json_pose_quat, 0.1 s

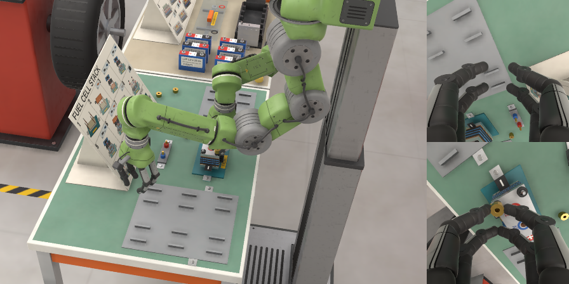R 240 84 92, 0 0 -100, 87 -49 0, 14, tips 19 -15 147, 18 15 146, -18 5 143, -18 -6 143. L 444 295 107, 2 1 -100, 91 -42 2, 28, tips 18 22 147, 18 -22 147, -18 -22 147, -18 22 146. Base. Camera 117 1385 1296, 8 -73 -67, -99 -16 5
{"right": {"position": [0.240, 0.084, 0.092], "rotation": [0.001, 0.863, 0.506, -0.001], "gripper": 0.014, "thumb": [0.019, -0.015, 0.147], "index": [0.018, 0.015, 0.146], "middle": [-0.018, 0.005, 0.143], "ring": [-0.018, -0.006, 0.143]}, "left": {"position": [0.444, 0.295, 0.107], "rotation": [0.002, 0.843, 0.539, 0.013], "gripper": 0.028, "thumb": [0.018, 0.022, 0.147], "index": [0.018, -0.022, 0.147], "middle": [-0.018, -0.022, 0.147], "ring": [-0.018, 0.022, 0.146]}, "base": [0.000, 0.000, 0.000]}

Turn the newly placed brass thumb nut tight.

{"right": {"position": [0.235, 0.090, 0.093], "rotation": [0.001, 0.954, 0.300, -0.002], "gripper": 0.000, "thumb": [0.019, -0.002, 0.141], "index": [0.018, -0.002, 0.140], "middle": [-0.018, -0.002, 0.139], "ring": [-0.018, 0.001, 0.140]}, "left": {"position": [0.445, 0.295, 0.107], "rotation": [0.002, 0.843, 0.539, 0.014], "middle": [-0.018, -0.022, 0.146]}}
